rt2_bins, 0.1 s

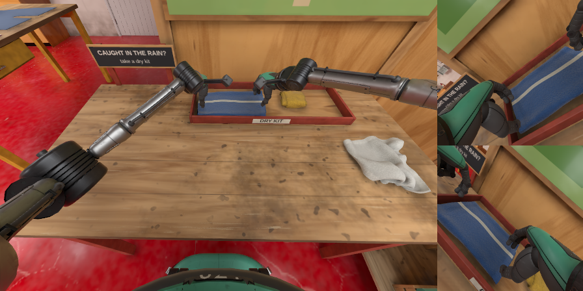R 678 -162 919, 21 6 -97, 94 26 22, 45, tips 15 17 124, 24 77 125, 7 77 125, -10 40 66, -21 39 60. L 676 61 915, 21 0 -98, -98 2 -21, 45, tips 15 -17 124, 24 -77 125, 6 -77 125, -10 -40 66, -21 -39 60. Base. Head 0 46. Camera 123 0 1316, 62 0 -78, 0 -100 0

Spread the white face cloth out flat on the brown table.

0 118 128 139 128 132 128 136 128 128 128 128 128 128 128 128 128 128 128 128 128 128 128 118 129 139 128 132 128 137 128 128 128 128 128 128 128 128 128 128 128 128 128 128 128 128 128 128 128 128
